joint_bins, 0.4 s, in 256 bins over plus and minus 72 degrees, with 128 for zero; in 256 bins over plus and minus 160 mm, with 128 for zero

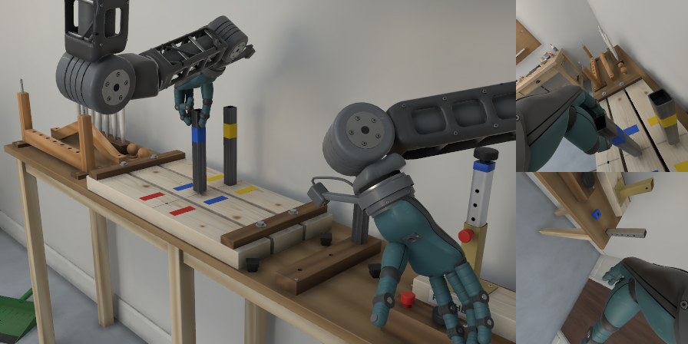R joints 0 44 -121 121 13 -104 154, -235 -245 197, -76 -11 -64, 45 -79 -41, 96, tips 15 -12 123, 21 106 124, 4 106 125, -13 107 122. L joints -1 11 -17 106 -27 -97 82, 448 279 224, 1 0 -100, -39 -92 0, 20, tips 14 -29 125, 24 -65 126, 6 -64 126, -10 -40 66. Torso joints 611. Base. Camera -816 -216 565, 91 25 -33, 27 -96 1

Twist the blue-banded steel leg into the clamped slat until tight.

128 128 128 128 128 128 128 255 128 128 128 128 128 128 128 128 128 128 128 128 124 137 127 134 138 140 114 0 132 99 111 125 147 119 128 141 123 128 128 125 128 128 128 128
